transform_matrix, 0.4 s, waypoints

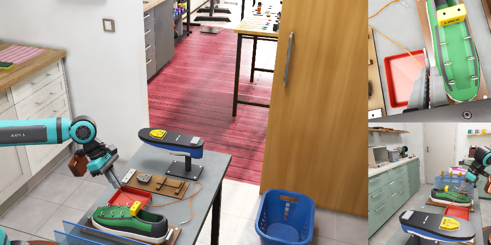R 406 240 1001, 47 8 -88, 16 -99 0, 4. Camera 1139 -560 1851, -44 75 -50, 86 50 0
matrix: 0.868 0.164 0.469 0.406 0.145 -0.986 0.078 0.240 0.475 0.001 -0.880 1.001; gripper: 0.004

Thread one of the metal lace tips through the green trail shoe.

matrix: 0.955 0.184 0.234 0.368 0.179 -0.983 0.042 0.224 0.238 0.001 -0.971 0.978; gripper: 0.000
